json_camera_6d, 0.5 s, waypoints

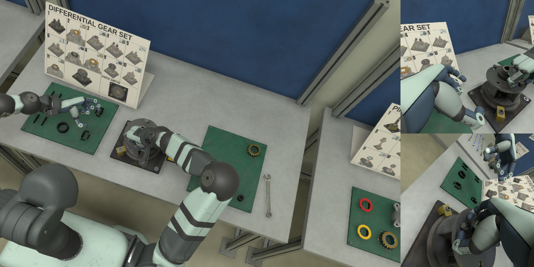R -228 40 1127, -13 42 90, -81 -57 15, 16, tips 13 19 91, 14 57 91, 5 37 58, -9 36 51. L -367 -54 1086, 57 64 52, -47 77 -44, 39, tips 12 -4 97, 13 -75 98, 6 -36 62, -8 -34 55. Base. Camera 2039, 13 -43 -89
{"right": {"position": [-0.228, 0.040, 1.127], "rotation": [-0.576, 0.702, -0.418, -0.807, -0.572, 0.150], "gripper": 0.016, "thumb": [0.013, 0.019, 0.091], "index": [0.014, 0.057, 0.091], "middle": [0.005, 0.037, 0.058], "ring": [-0.009, 0.036, 0.051]}, "left": {"position": [-0.367, -0.054, 1.086], "rotation": [0.681, -0.005, -0.733, -0.466, 0.768, -0.439], "gripper": 0.039, "thumb": [0.012, -0.004, 0.097], "index": [0.013, -0.075, 0.098], "middle": [0.006, -0.036, 0.062], "ring": [-0.008, -0.034, 0.055]}, "base": [0.000, 0.000, 0.000]}

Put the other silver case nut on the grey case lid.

{"right": {"position": [-0.224, 0.028, 1.104], "rotation": [-0.575, 0.700, -0.423, -0.807, -0.571, 0.151], "gripper": 0.015, "thumb": [0.014, 0.020, 0.091], "index": [0.014, 0.058, 0.091], "middle": [0.005, 0.037, 0.062], "ring": [-0.009, 0.033, 0.058]}, "left": {"position": [-0.368, -0.055, 1.086], "rotation": [0.680, -0.004, -0.733, -0.466, 0.769, -0.437], "gripper": 0.039, "thumb": [0.013, -0.004, 0.097], "index": [0.013, -0.074, 0.098], "middle": [0.006, -0.036, 0.062], "ring": [-0.008, -0.034, 0.055]}, "base": [0.000, 0.000, 0.000]}
